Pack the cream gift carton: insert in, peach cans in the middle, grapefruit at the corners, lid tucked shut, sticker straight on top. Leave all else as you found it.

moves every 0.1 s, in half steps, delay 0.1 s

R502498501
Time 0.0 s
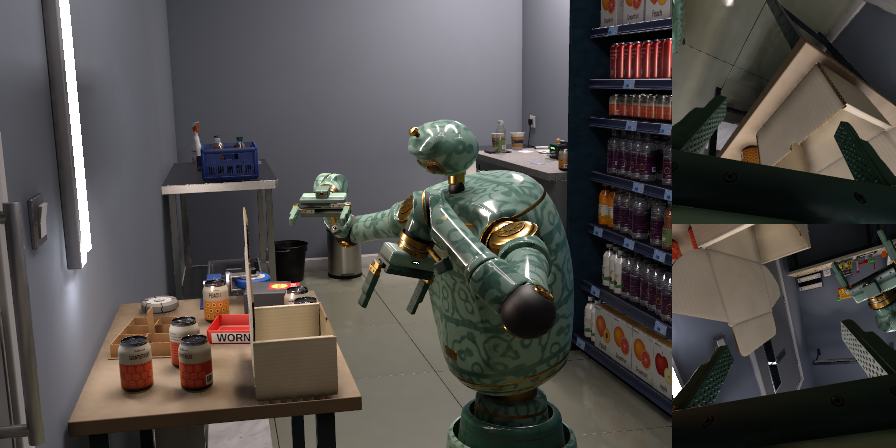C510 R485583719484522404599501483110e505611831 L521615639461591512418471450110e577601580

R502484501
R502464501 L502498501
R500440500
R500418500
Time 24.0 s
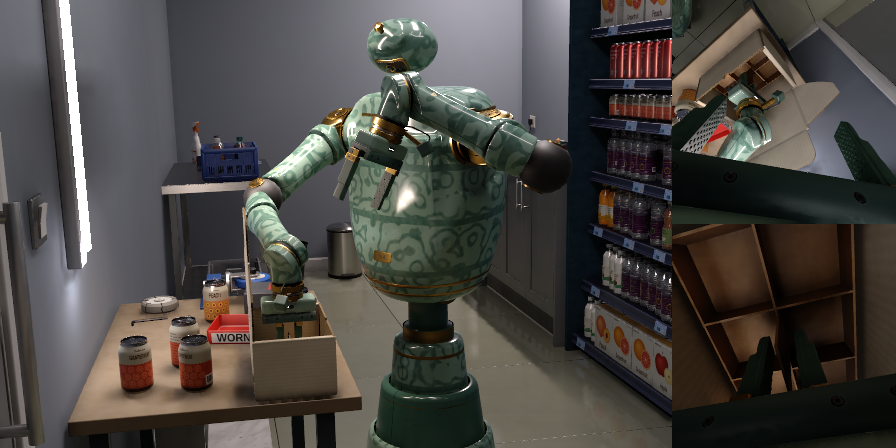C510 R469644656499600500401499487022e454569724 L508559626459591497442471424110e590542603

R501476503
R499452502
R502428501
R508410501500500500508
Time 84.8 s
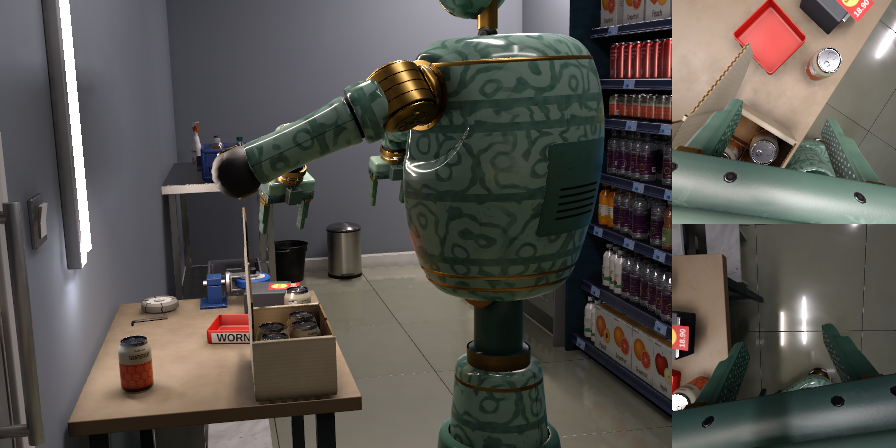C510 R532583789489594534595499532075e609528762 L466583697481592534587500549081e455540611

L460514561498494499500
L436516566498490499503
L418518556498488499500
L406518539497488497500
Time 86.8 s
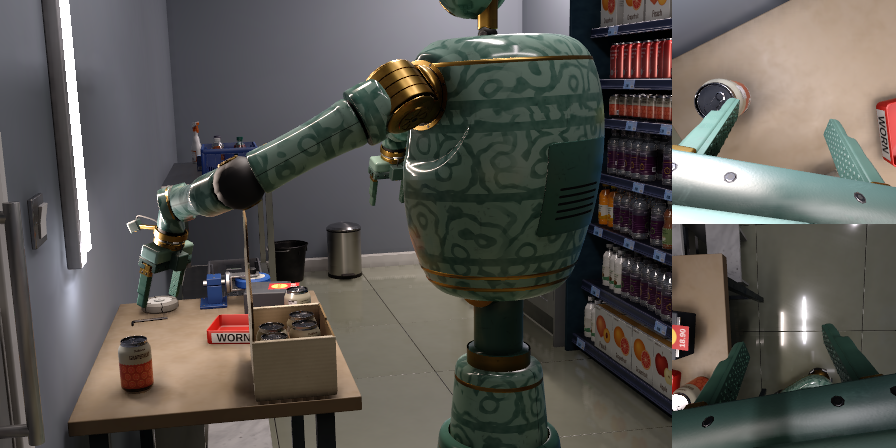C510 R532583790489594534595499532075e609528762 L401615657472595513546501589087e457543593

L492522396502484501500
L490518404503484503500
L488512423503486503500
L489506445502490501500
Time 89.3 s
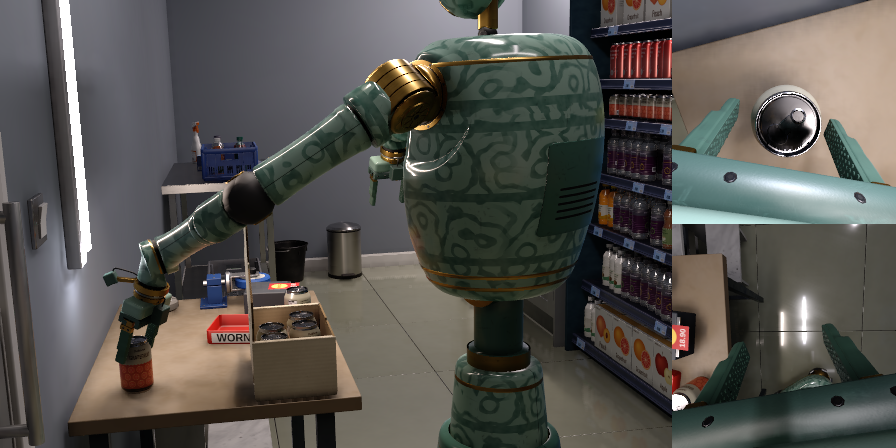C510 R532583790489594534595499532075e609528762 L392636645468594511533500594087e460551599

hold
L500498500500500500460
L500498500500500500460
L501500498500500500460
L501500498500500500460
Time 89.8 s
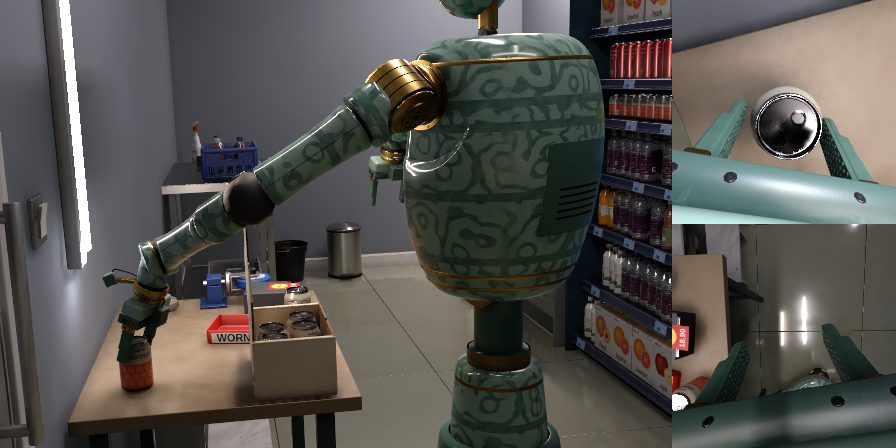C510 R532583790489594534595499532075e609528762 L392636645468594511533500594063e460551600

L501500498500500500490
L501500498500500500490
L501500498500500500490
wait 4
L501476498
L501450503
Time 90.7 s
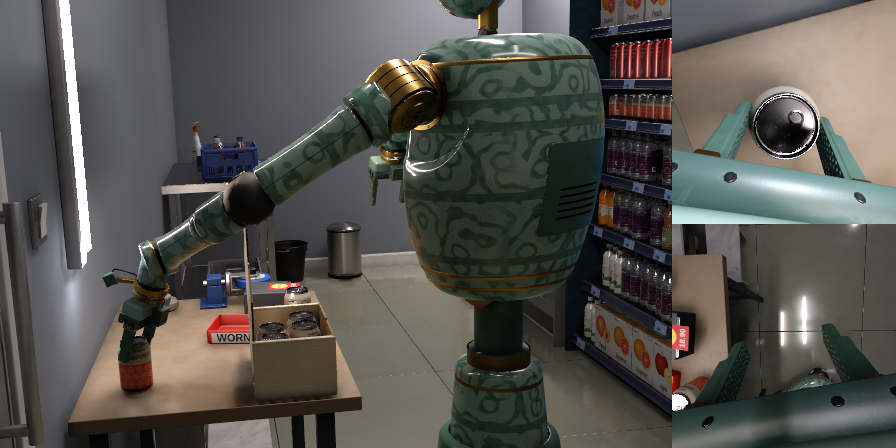C510 R532583790489594534595499532075e609528762 L392636644468594511533500594064e460550598

L502432529500502504500
L508426561499504506500
L514434587499506506500
L517448599498506504500
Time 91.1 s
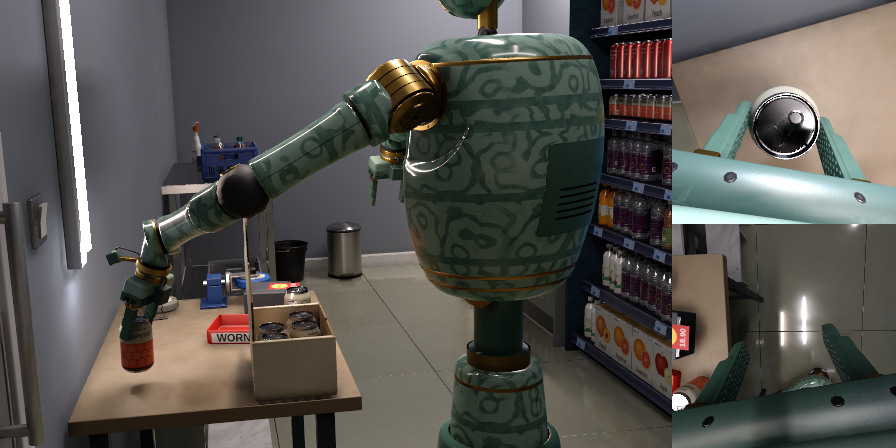C510 R532583789489594534595499532075e609528762 L393622653466593511535502594064e458546598

L523458602500506500500
L525458601e497490566
L531458599500504500500e498488569
L535458599501506498500
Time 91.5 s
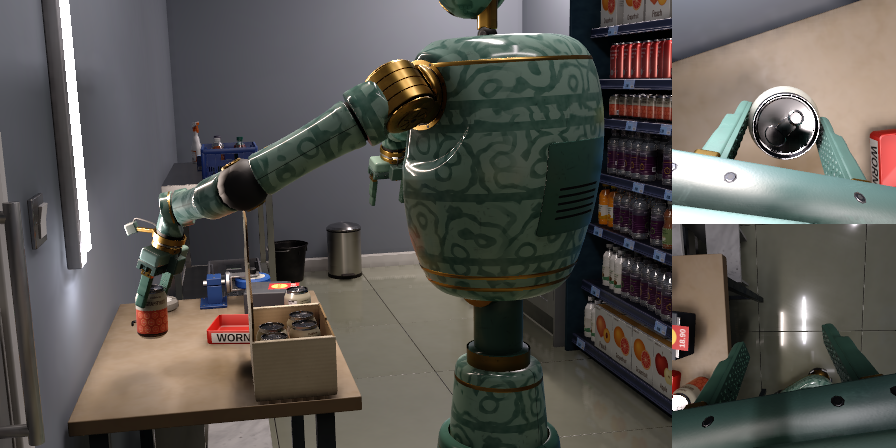C510 R532583790489594534595499532075e609528762 L398613675466593511538503592064e457544613

L539460598501508498500
L542460597501506498500
L548462594502506496500
L553460592503506497500
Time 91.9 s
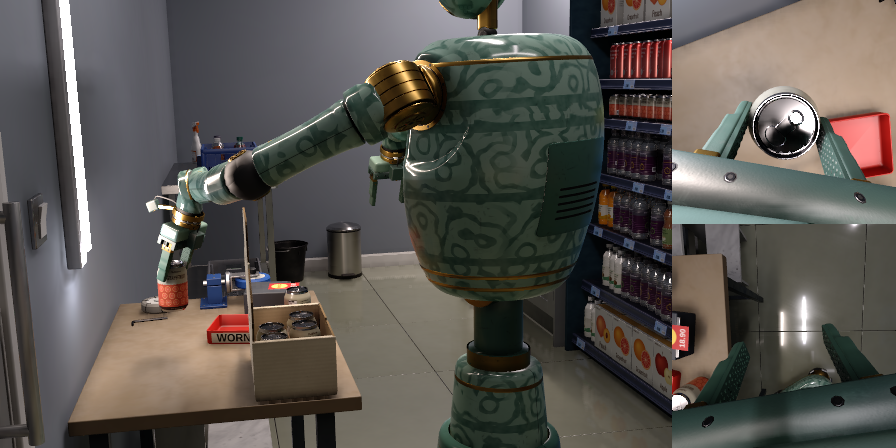C510 R532583790489594534595499532075e609528762 L406605697468594513543502590064e460542629

L560462586502506496500
L570464579502506496500
L578464572502508495500
L587464560502508495500e513490530
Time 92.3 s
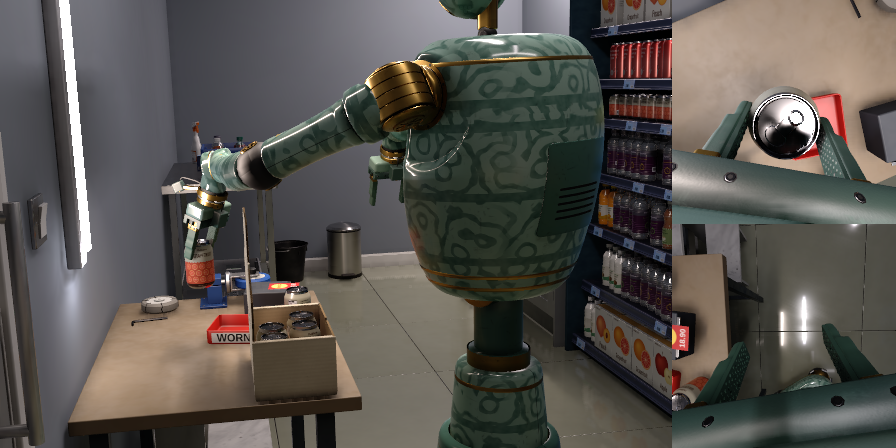C510 R532583790489594534595499532075e609528762 L420598715472595515547500588064e464540641

L596468540504508495500e503500508
L606474518504510495500e497512488
L605484490502510496500e492520468
L599490463502508496500e487522455
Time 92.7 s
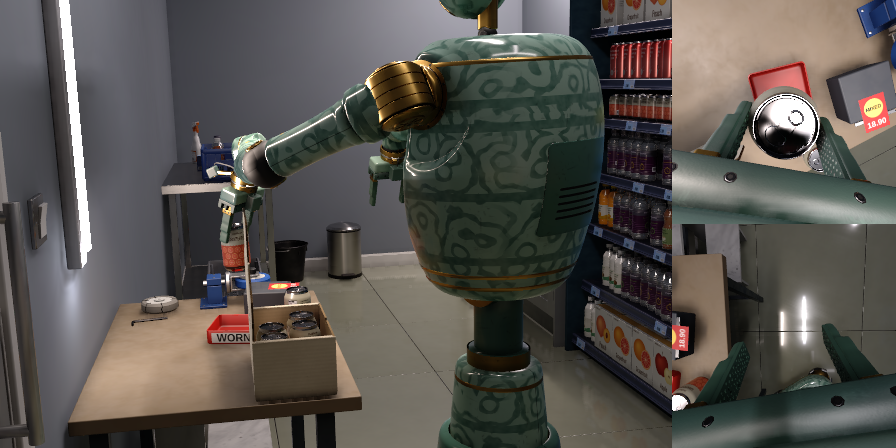C510 R532584790489594534595499532075e609528762 L442592723476595519553496585064e464542639

L590500439502506496500e484524438
L578508423501506498500e481520428
L562514409500504500500
L549520399499504502500
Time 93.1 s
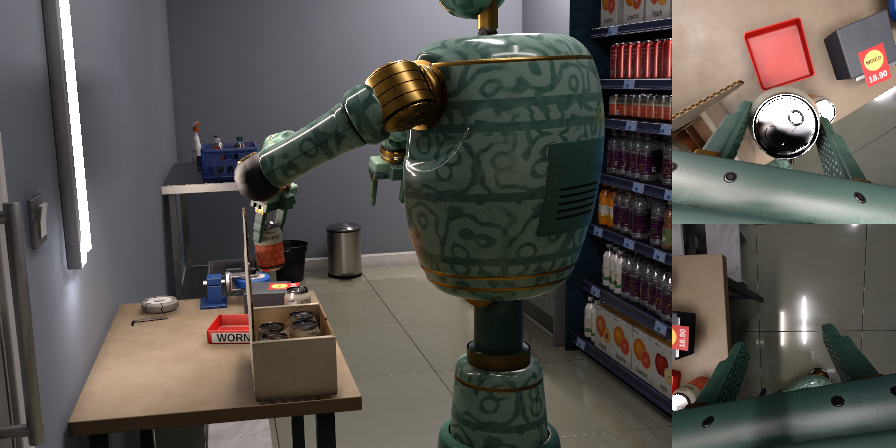C510 R532583790489594534595499532075e609528762 L460592709477595522557495582064e460546624

L534524395
L519526393497502503500
L505530395496502505500
L494530399498502505500
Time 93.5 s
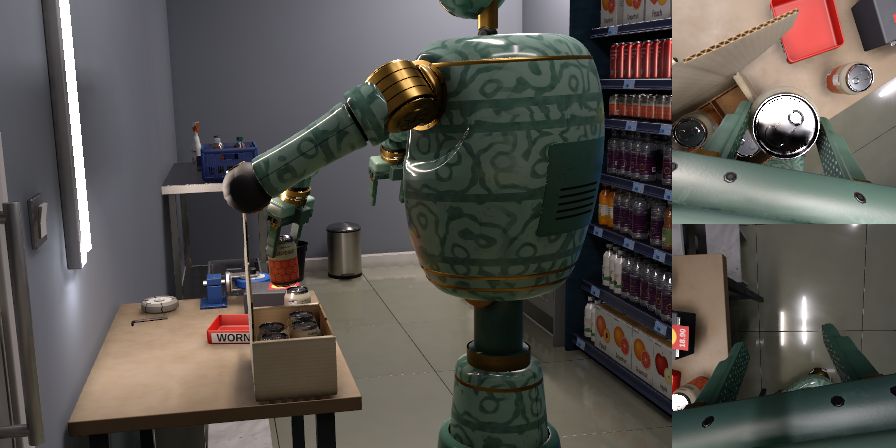C510 R532583790489594534595499532075e609528762 L466597687475594522559497581064e458547604

L490524419498500504500
L489516445
L494508473497500501500
L500502491
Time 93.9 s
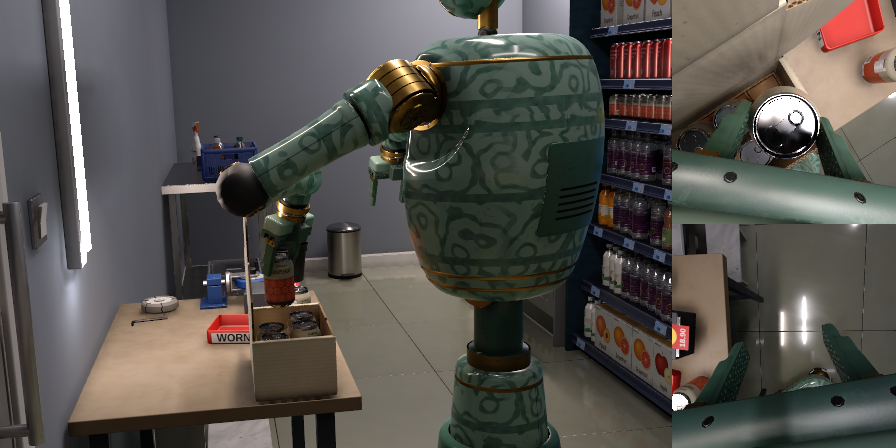C510 R532583789489594534595499532075e609528762 L464602672473594521559499581064e458545592

hold
hold
L484508497500498500500
L469522497
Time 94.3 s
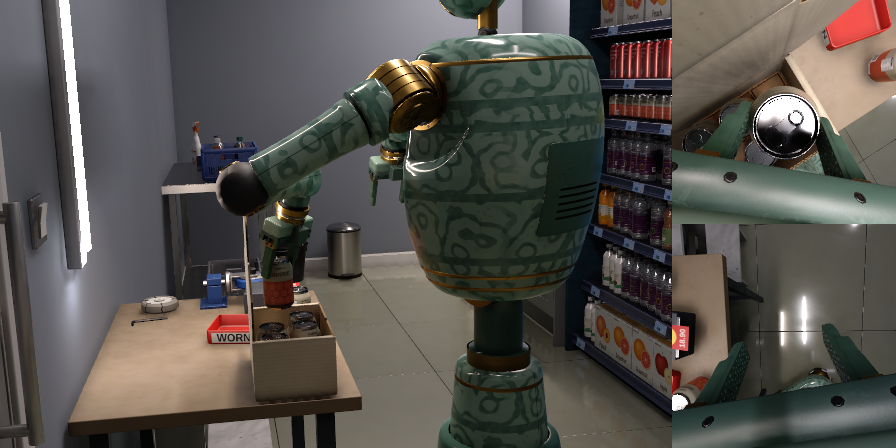C510 R532583790489594534595499532075e609528762 L464602672473594520559500580064e458545592

L473544497500498500500
L488562497
L499572497
L503572499
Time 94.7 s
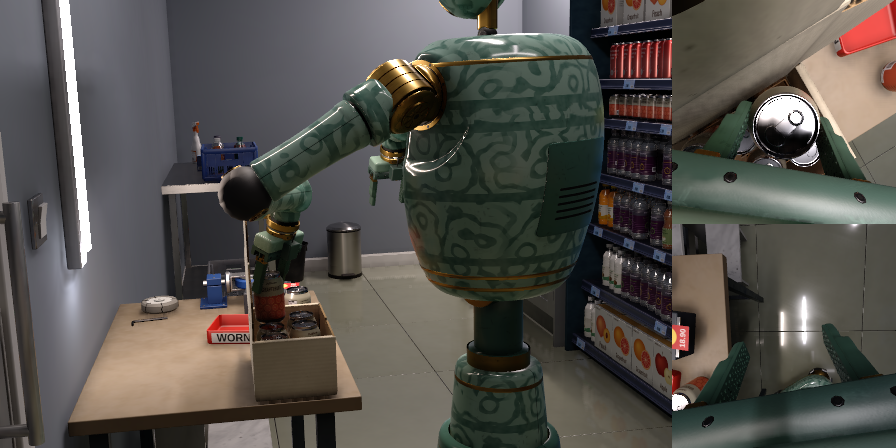C510 R532583790489594534595499532075e609528762 L459614671473594519558500581064e461550591

L503566499
L503558499
L503550499
L504542500
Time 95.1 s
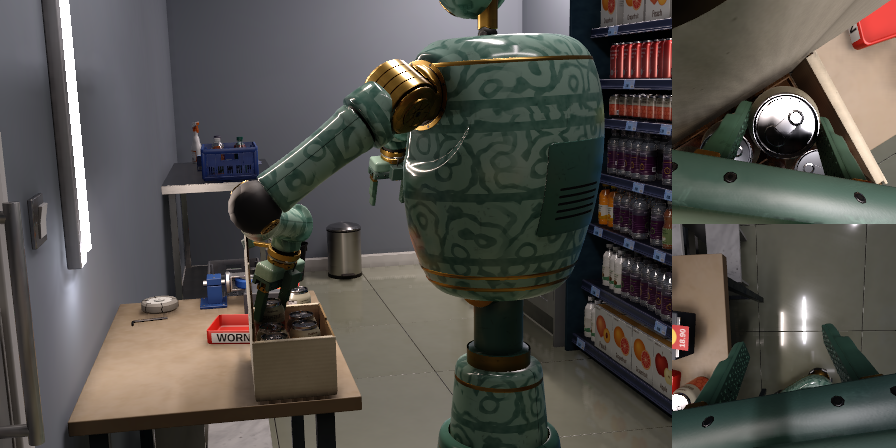C510 R532583790489594534595499532075e609528762 L459628671473594519558500581064e464555593

L503530497
L501516498
L501506498
hold
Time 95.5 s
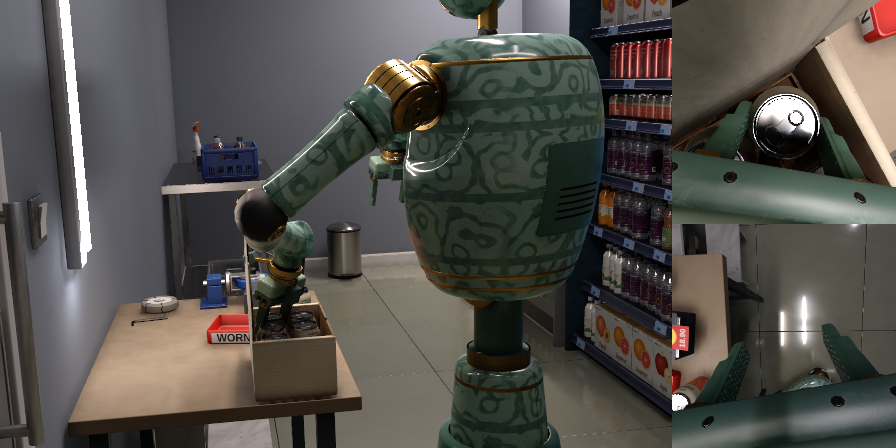C510 R532583790489594534595499532075e609528762 L459634672473594519558500581064e466557594

hold
L500498500500500500500
hold
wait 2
R518486504499498508500 L501498498500500500510
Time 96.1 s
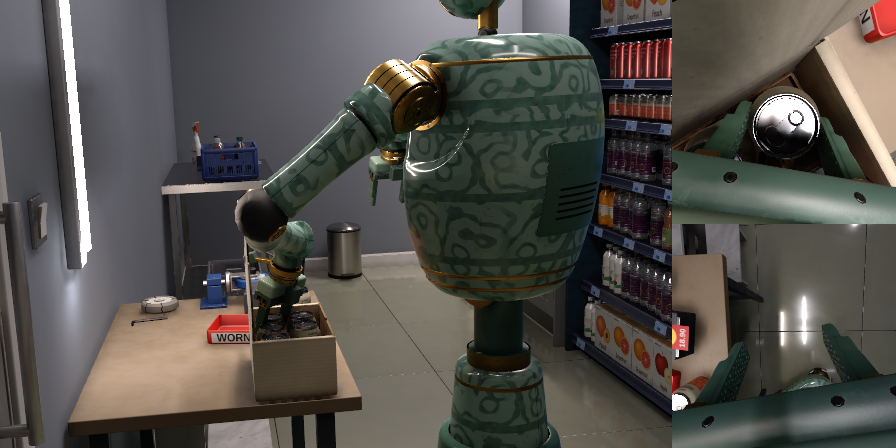C510 R532583790489594534595499532075e609528762 L459634672473594519558500581064e466557594

R537472505496498514500 L501496498500500500505
R560458509 L501478498
R570450509500500500500 L504456500502500501503
R561454510501500492500 L511430500
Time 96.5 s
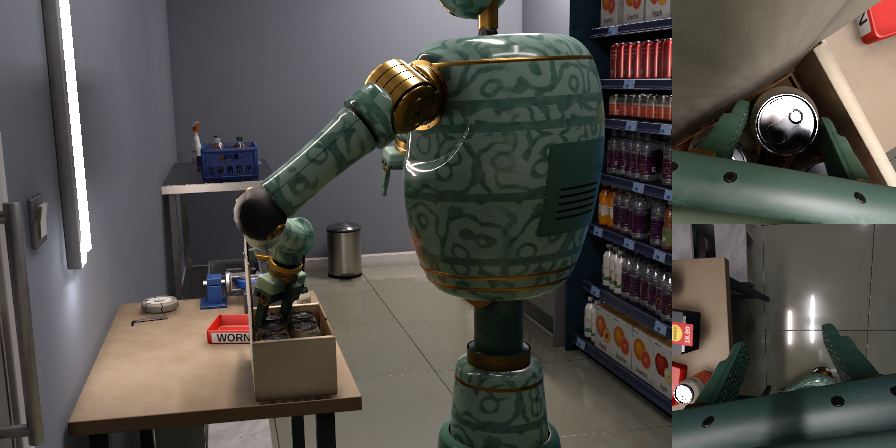C510 R543575791484593532594505533075e624524763 L459629671472594520558500581071e465556593

R545466507503502488500 L519412502501500498504
R524484504 L532408506506500496500
R508494501 L548412510511502496500
R501498498499500497500 L568428510
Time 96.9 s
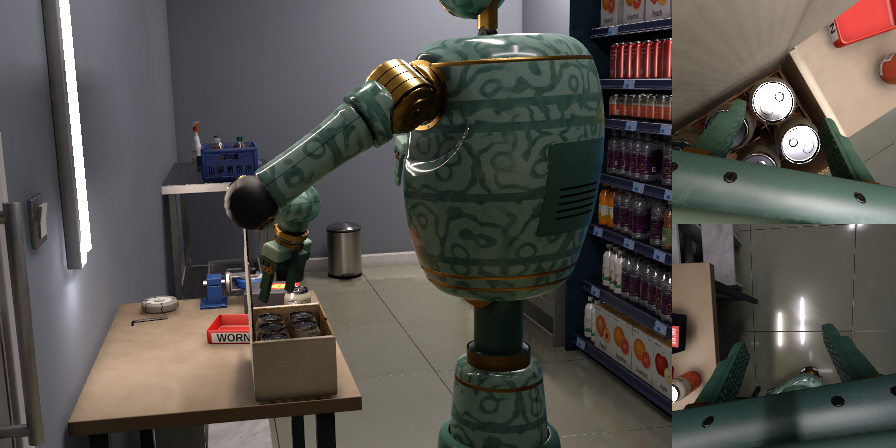C510 R549571792488593534595500533075e627522763 L466610673474593524559495581075e462550590

L577448510499500497500
R500500500 L566464509493498501500e500514548
L543476506489498504500e500508550
L523488502
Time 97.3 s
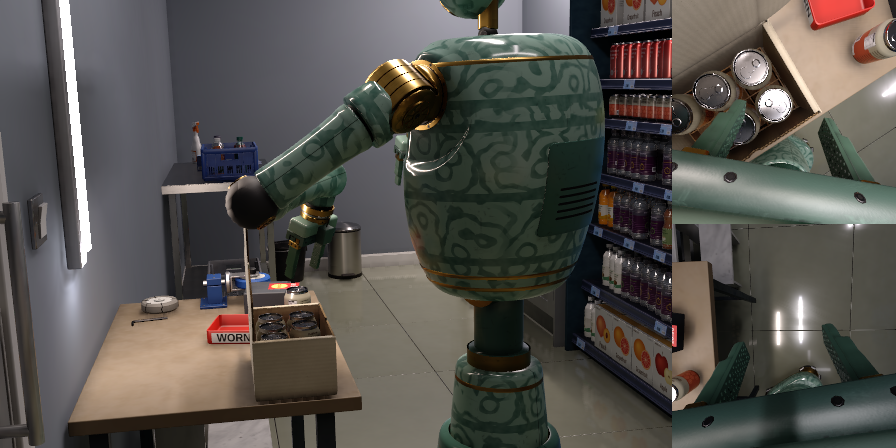C510 R549571792489594533595499533075e626521763 L479601675473594521558499581075e462552599

L509498500
hold
hold
hold
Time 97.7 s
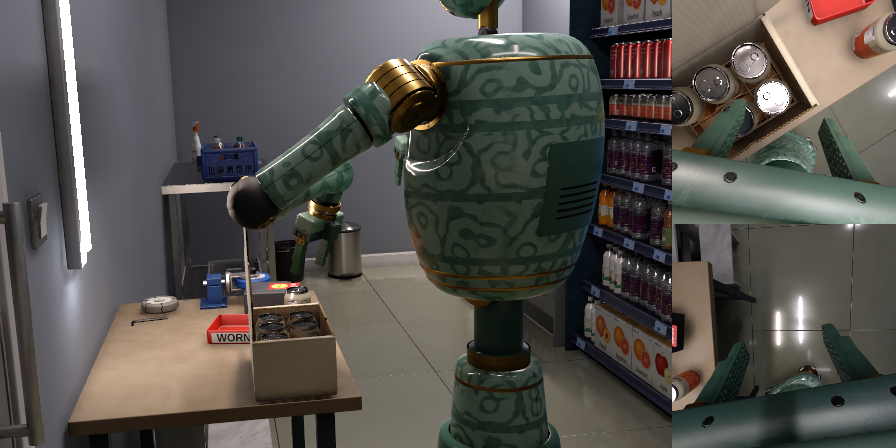C510 R549571792489594533595499533075e626521763 L481601674473594520558499581075e462553600

B500499505
B499498513
B499497523
B499495532
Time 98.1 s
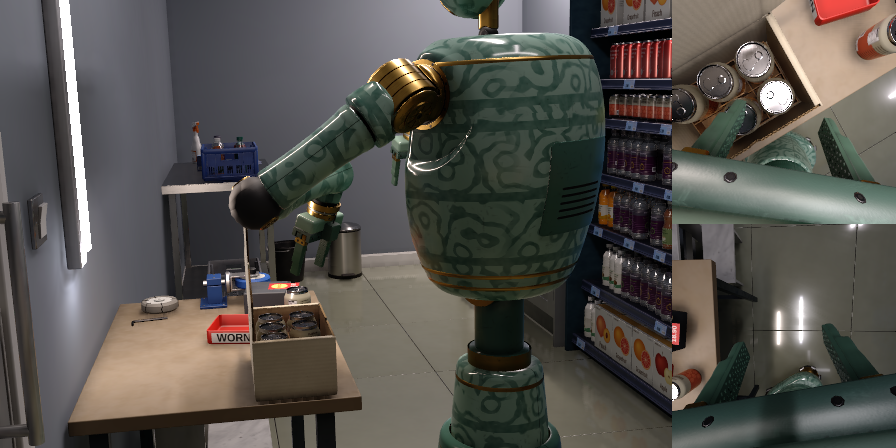C510 R544571791488594533593499536075e622521765 L480601671472594519555500583075e464553596

B499494541
B498493550
B498492556
B498490563
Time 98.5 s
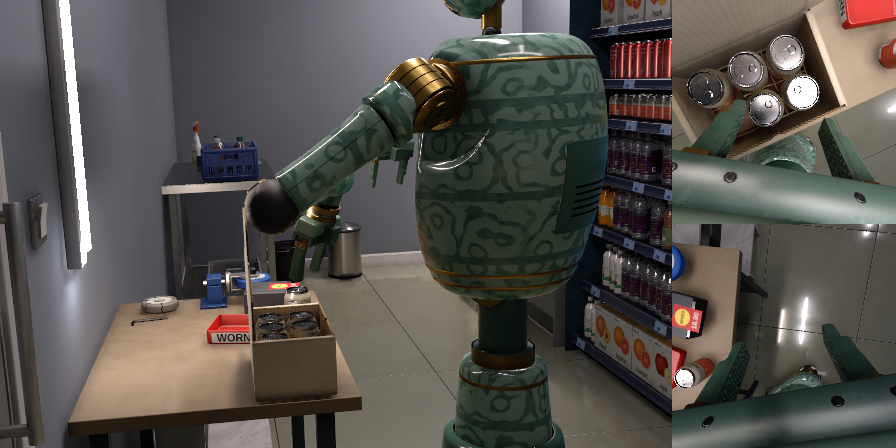C510 R525571787484594531587499549075e607521772 L479601659470594515543499590075e474553582

B498489569
B497489573
L500498500 B497489576
B498488579
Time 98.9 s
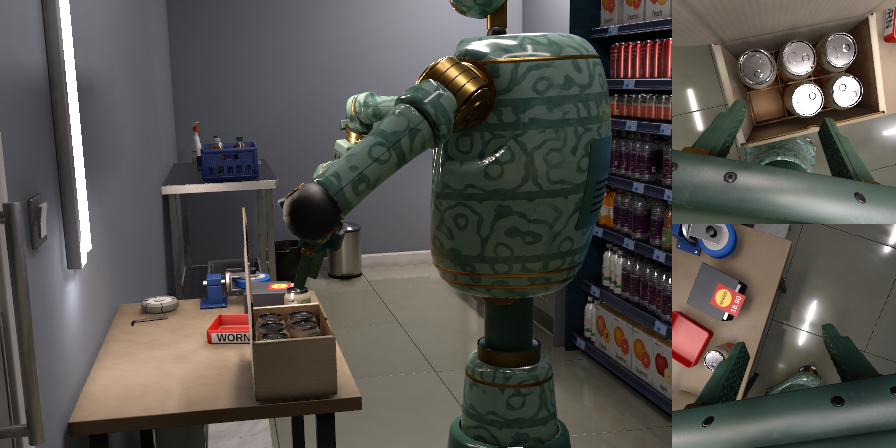C510 R499571774477594526574499567075e581521778 L482601639467594508522499598075e494553563

B498488580
B497488581
B497488580
B498489575
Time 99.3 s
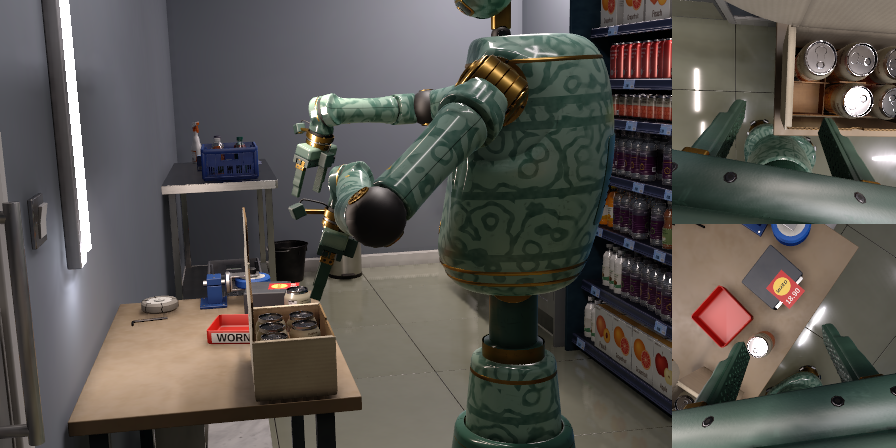C510 R473571754472594520555499583075e552521778 L489601619466594500497499600075e519553548

B498489573
B498490569
B498490564
B498491557
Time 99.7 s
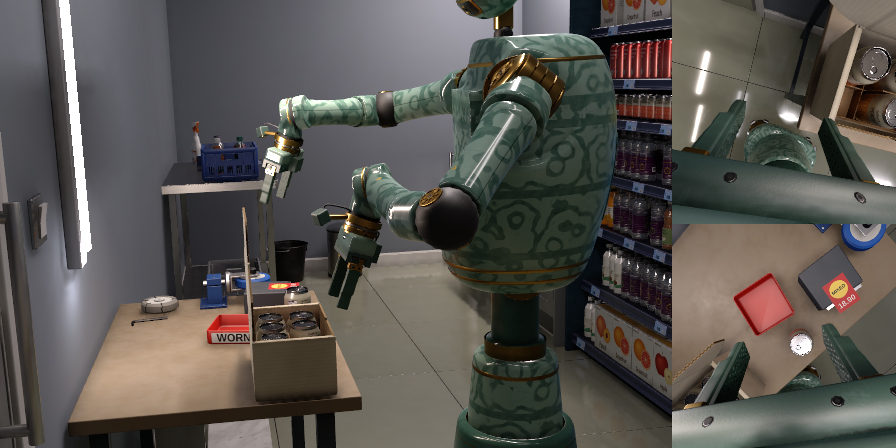C510 R455571732468594514537499593075e527521772 L499601604467594493476499597075e544553541

B498493549
B498494541
B499495532
B499497524
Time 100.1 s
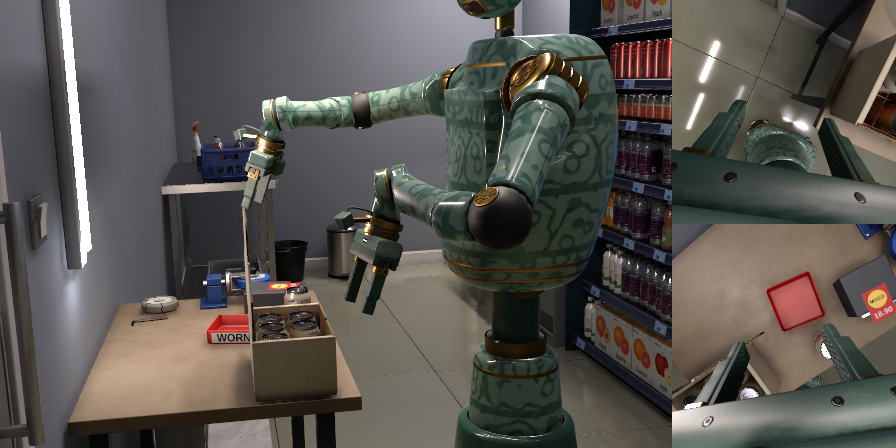C510 R447571717466594509524499597075e513521766 L508601595468594488464499593075e560553539

B499498515
hold
hold
hold
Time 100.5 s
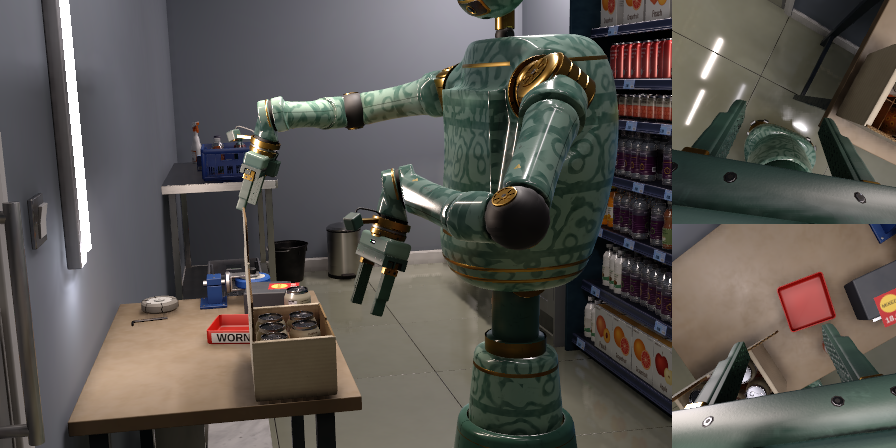C510 R445571714466594508522499598075e510521764 L509601594469594487461499592075e563553539

L500500500
hold
hold
R509516509
R519534517497498501505
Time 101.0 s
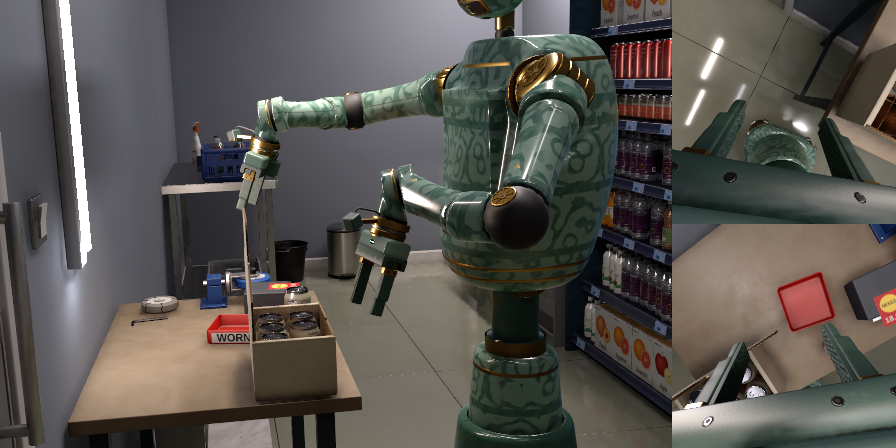C510 R445571714466594508522499598075e511522765 L509601594469594487461499592075e563553539

R529554528496496500500
R535566535494496499507
R540574538497496497500
R542576538498496495504
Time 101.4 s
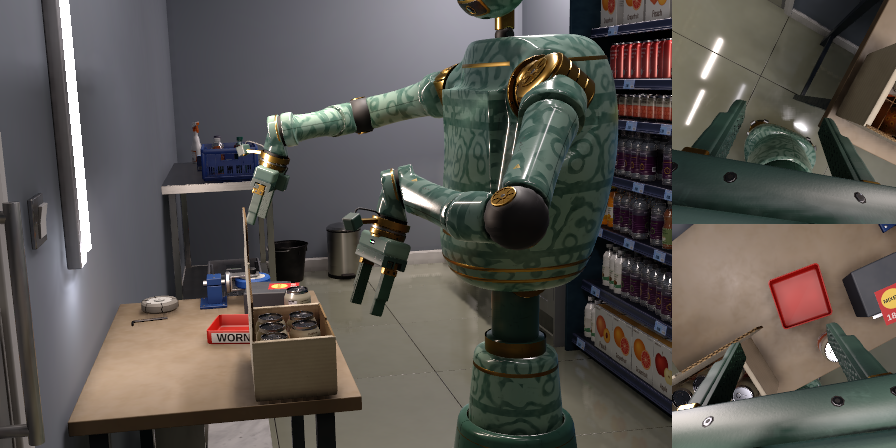C510 R452584721466594505519502598083e519526772 L509601594469594487461499592075e563553539

R541578540498496490500
R543578541499498487500
R546580540499498482500
R547578538497496477500
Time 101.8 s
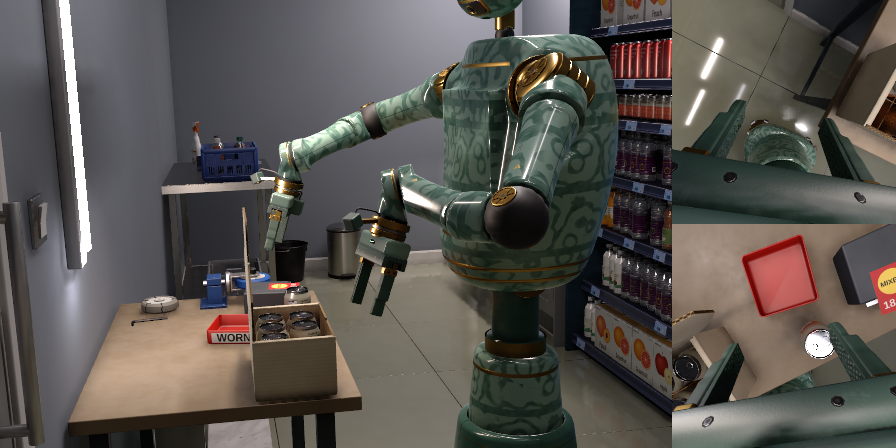C510 R461602729474597503517501599087e525530776 L509601594469594487461499592075e563553539

R540568533497496472500
R536558527497498472500
R527540518497498477500
R518524513497498483500
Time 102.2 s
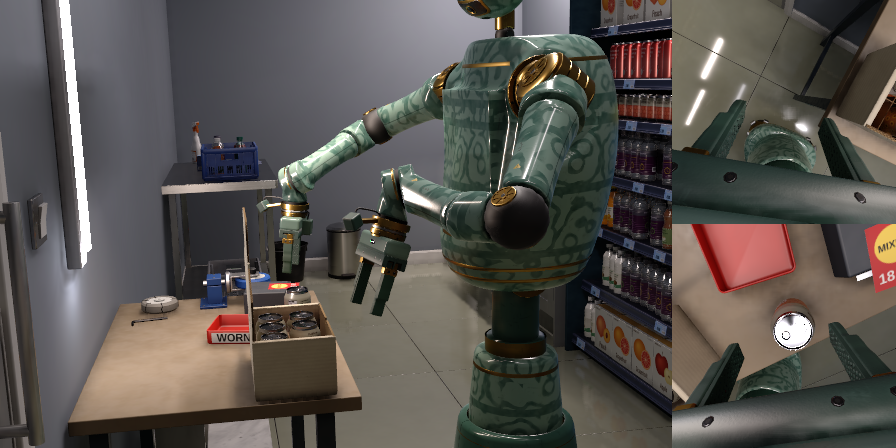C510 R469616736493600500515501599087e526533775 L509601594469594487461499592075e563553539

R510510507
hold
hold
hold
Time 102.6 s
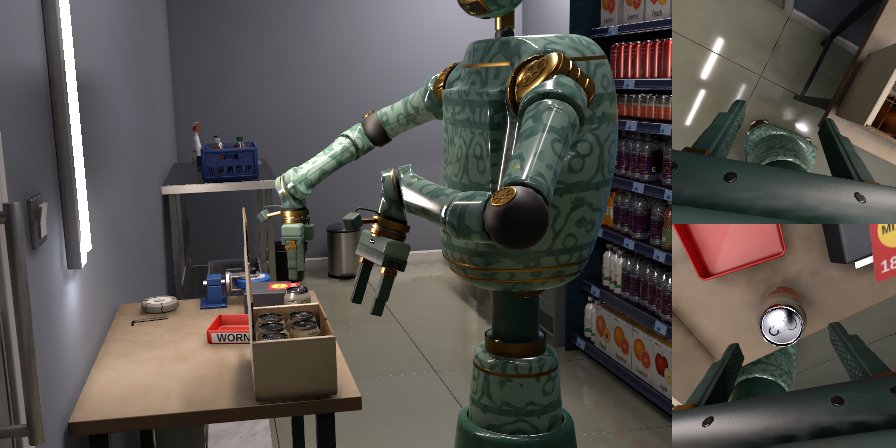C510 R471618737499600499514501599087e526533775 L509601594469594487461499592075e563553539

R499524497
R499550497
R497566497
R497566497
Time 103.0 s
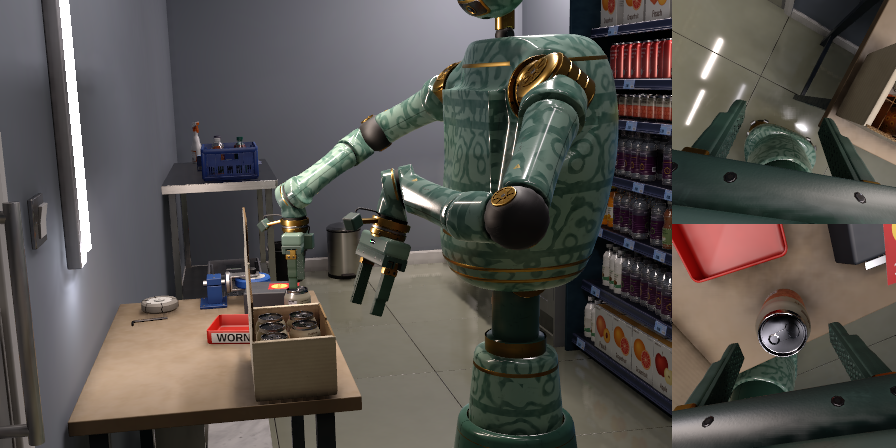C510 R470628737499600499514501599087e524538772 L509601594469594487461499592075e563553539

R499552497
R501532498
R502514501
hold
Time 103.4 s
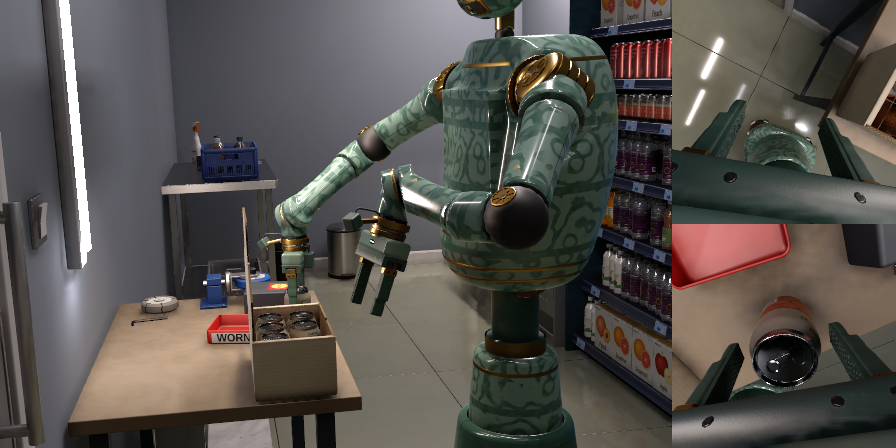C510 R470636736499600499514501599087e523543769 L509601594469594487461499592075e563553539

hold
R500498500500500500460
R500498500501500498460
R500498500500500500460
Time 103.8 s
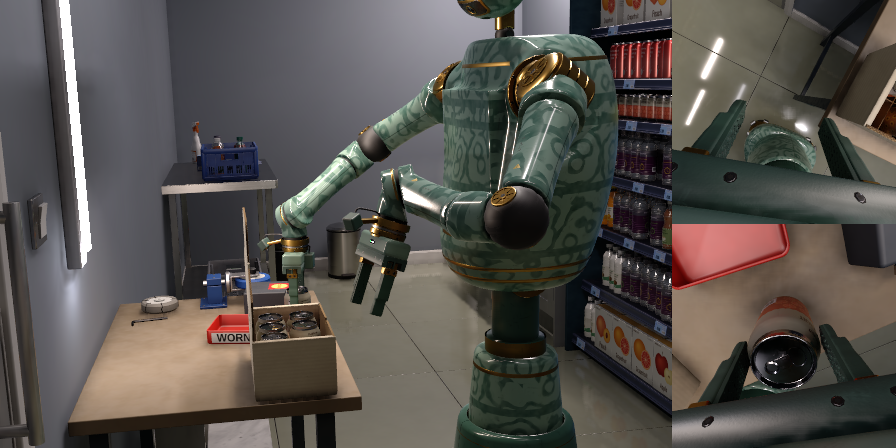C510 R470636736499600499514501599064e523543768 L509601594469594487461499592075e563553539

R500498500500500500490
R500498500500500500490
R500498500500500500490
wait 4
R500474500
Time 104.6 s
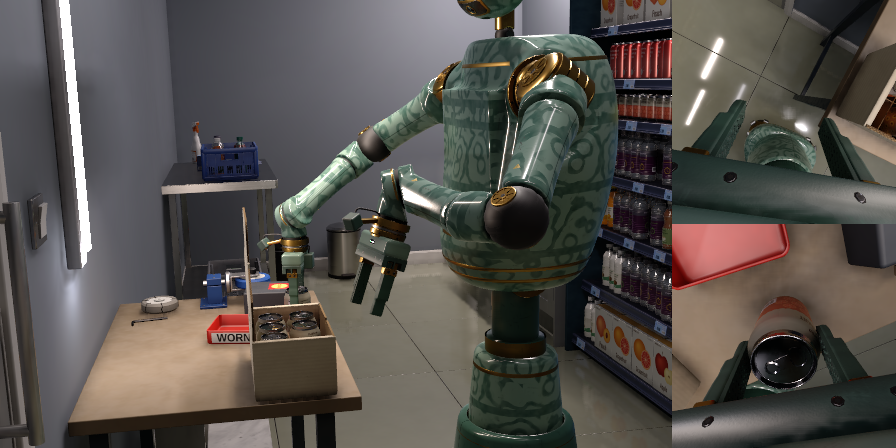C510 R470636736499600499514501599064e523543769 L509601594469594487461499592075e563553539

R501448498
R500422491502490501500e498456523
R503404479502476501500
R503402458501470498500
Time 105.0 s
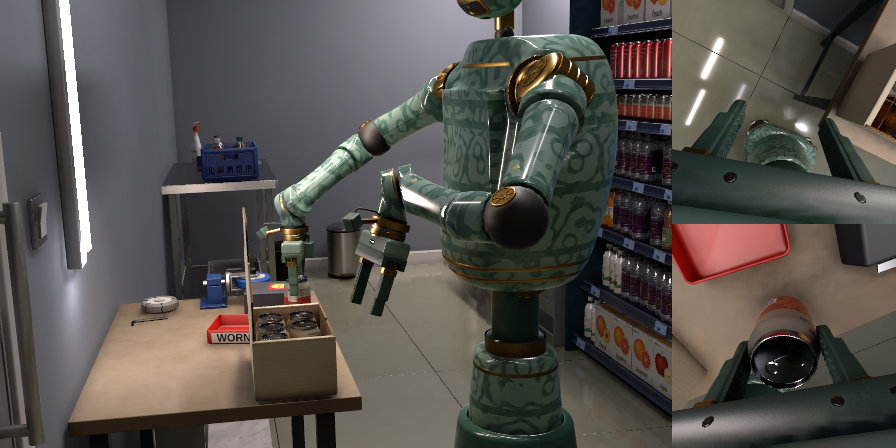C510 R470623735499600500509500600064e524535773 L509601594469594487461500592075e563553539

R506414437501466498500
R507430420500466500500
R508442407497468501500
R510452399497470501500
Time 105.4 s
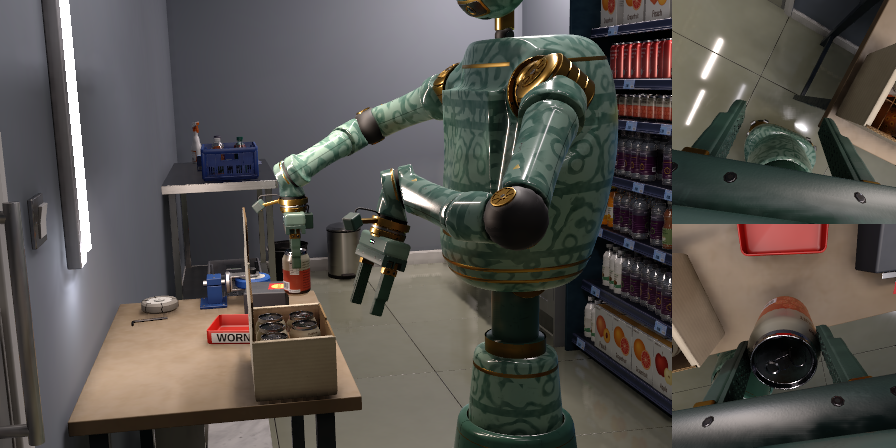C510 R472606721499600500484500599064e519531770 L509601594469594487461500592075e563553539

R509460397499470502500
R510468393500472500500
R512474394500472500500
R511480391500472500500
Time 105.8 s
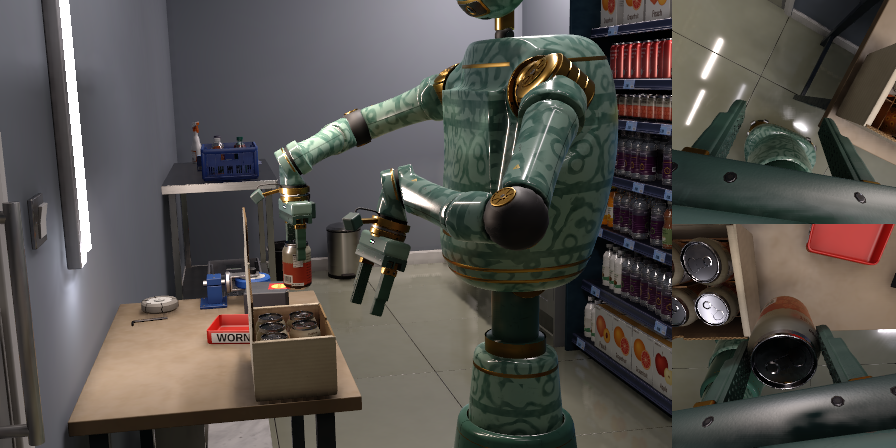C510 R473599698499600500463500593064e509532758 L509601594469594487461500592075e563553539

R512486394498472499500
R510492393498474499500
R512496394500474500500
R512500394499472502500
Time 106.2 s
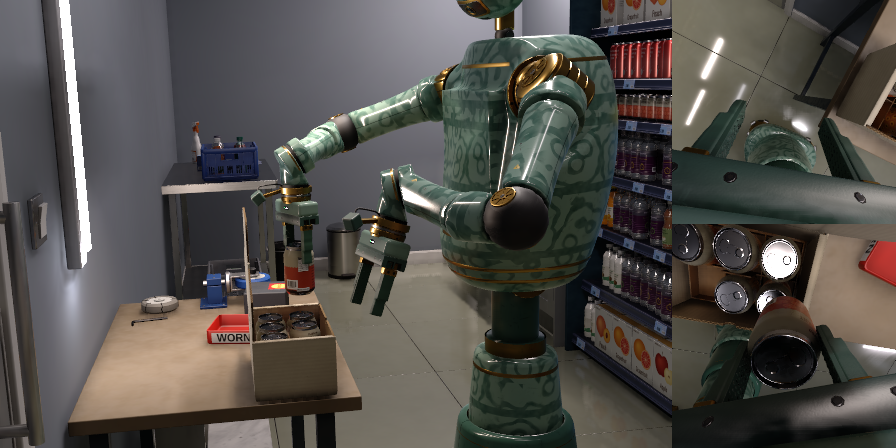C510 R476597674499600499445500583064e500534739 L509601594469594487461500592075e563553539

R513506392499470502500
R513512396500472500500
R511516406500474500500
R508518427497478501500
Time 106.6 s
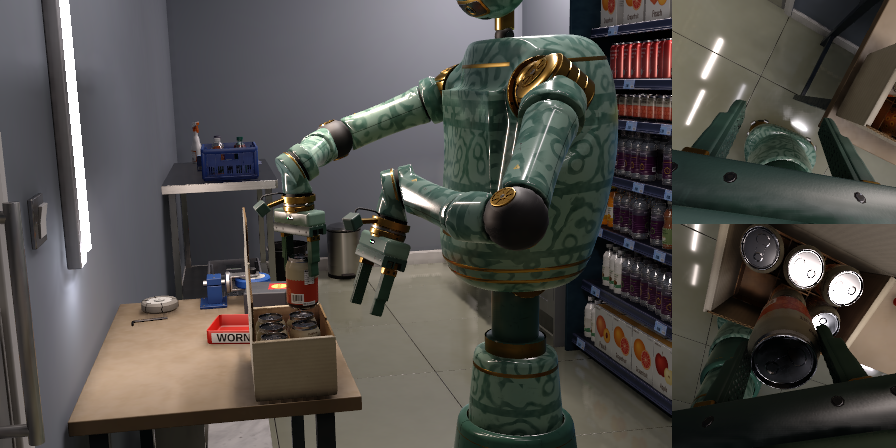C510 R478600649499600500426499567064e497537718 L509601594469594487461500592075e563553539

R506514448497484501500
R502506475
R501500494500498500500
hold
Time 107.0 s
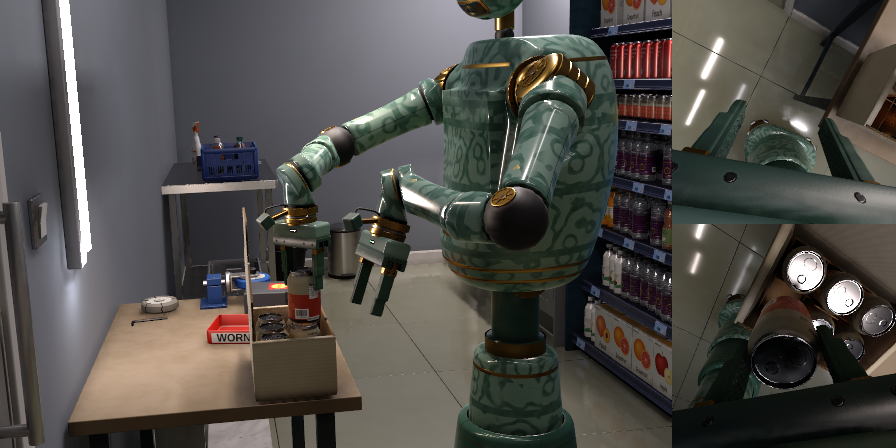C510 R479602642499600499421500562064e498539711 L509601594469594487461499592075e563553539

hold
R506522501498500499500
R511548500
R509570500498498499500
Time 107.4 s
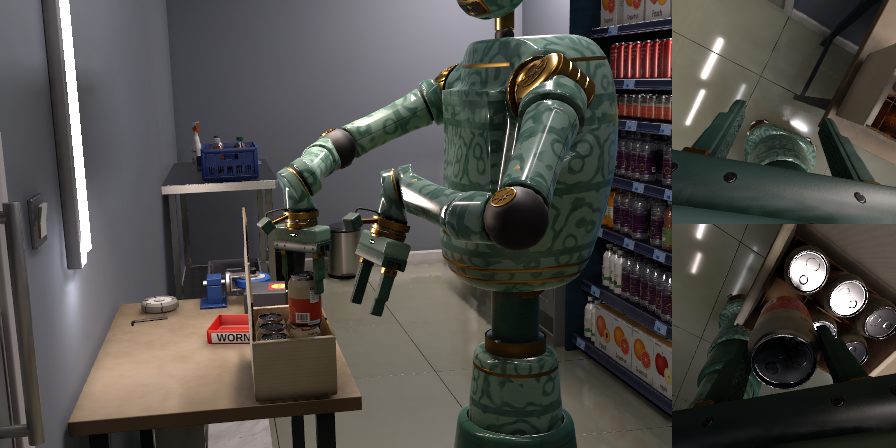C510 R480607642500600499421501562064e500542711 L509601594469594487461499592075e563553539

R503578499
R503582499
R501574498
R502564501
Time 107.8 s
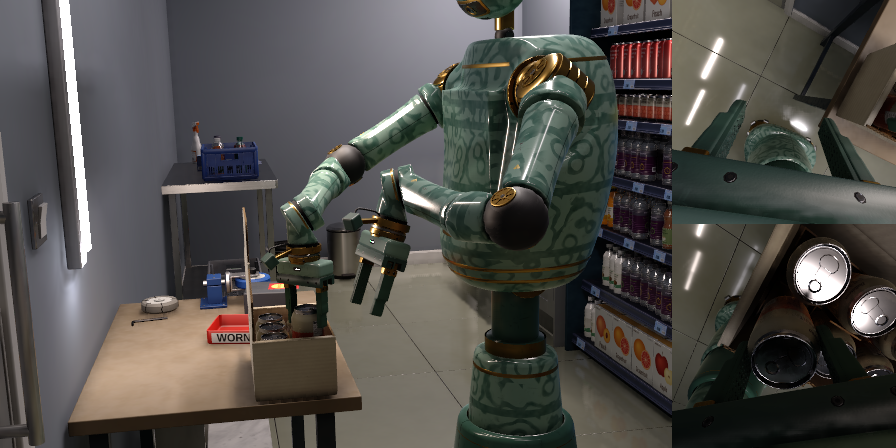C510 R480627641500600498421501561064e505551707 L509601594469594487461499592075e563553539

R502552501
R500536500
R500520500
R502508501
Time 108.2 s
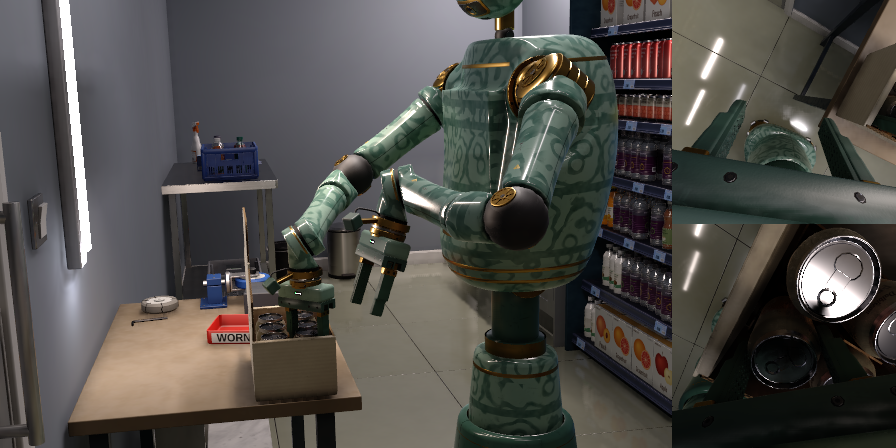C510 R480634642500600498421501561064e508555705 L509601594469594487461499592075e563553539

hold
hold
R500498500
hold
hold
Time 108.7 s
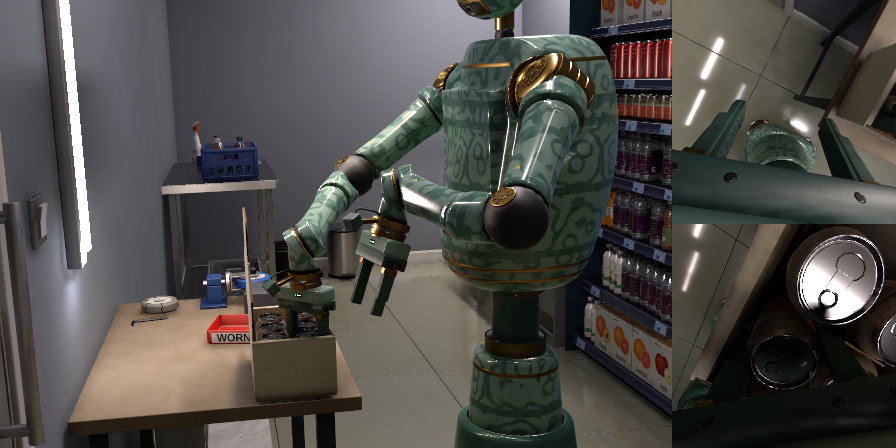C510 R480634642500600498421501561064e508555705 L509601594469594487461499592075e563553539

hold
R502500501500500500510 L490496502500508500496
R502496501500500500505 L479492502498516499487
R502478501 L469486501496526500500
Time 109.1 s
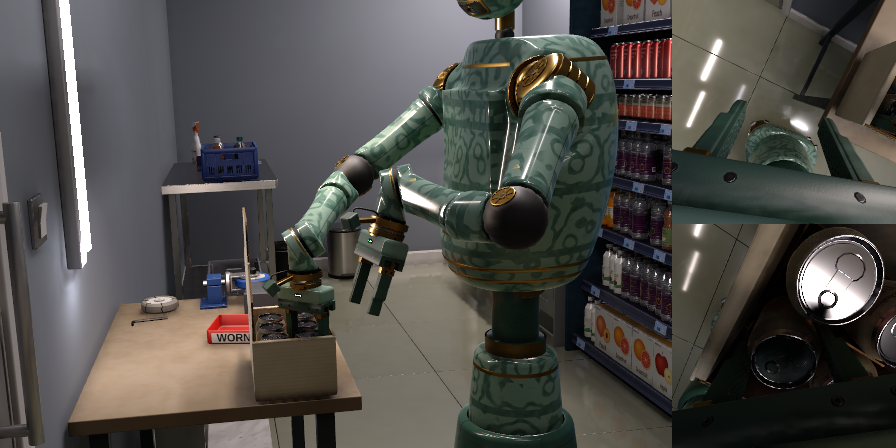C510 R480634642500600498421501561069e508555705 L507600594468594489467500594062e562552539

R500454500500500500503 L460484502496532500492
R499430502 L455482502496534500500
R499412502499498502497 L454480499494536499491
R497412507495492507500 L455478498494536499500
